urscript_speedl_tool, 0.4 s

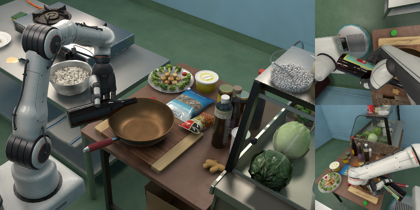R -230 1029 1261, 8 30 -95, -11 95 29, 67, tips 20 24 176, 29 111 178, 6 112 178, -18 113 173, -39 108 155. Camera 1236, 1 62 78, 100 -1 0

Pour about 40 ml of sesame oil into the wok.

speedl(in_tool([0.001, 0.000, 0.001, 0.10, 0.10, -0.27]), a=5)
rq_move(159)
set_thumb([0.010, 0.005, -0.003])
set_index([0.001, -0.002, 0.000])
set_middle([0.001, -0.003, -0.002])
set_ring([-0.002, 0.003, -0.001])
set_little([0.000, -0.006, 0.000])
